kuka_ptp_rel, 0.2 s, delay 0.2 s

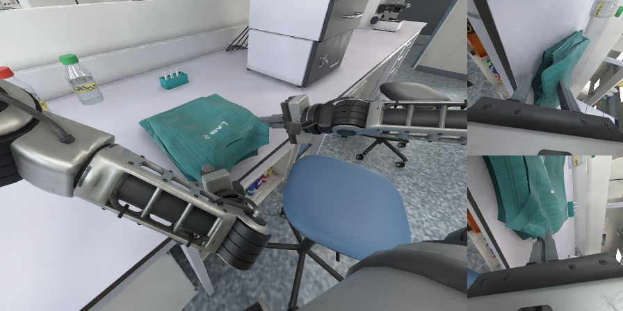R joints 95 90 -113 123 41 -16 132, 478 -301 90, 81 36 -45, 41 20 89, 4. L joints 96 -16 -119 111 36 -101 45, 385 -91 44, 89 -3 -45, 46 1 89, 50. Torso joints 415. Base. Head -24 45. Camera 114 -33 391, 65 -29 -70, -41 -91 0

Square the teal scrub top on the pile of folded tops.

R: GRIP(0.0)
L: PTP_REL {A1 0.10, A2 0.50, A3 -0.20, A4 -0.78, A5 -0.33, A6 1.12, A7 -0.61}
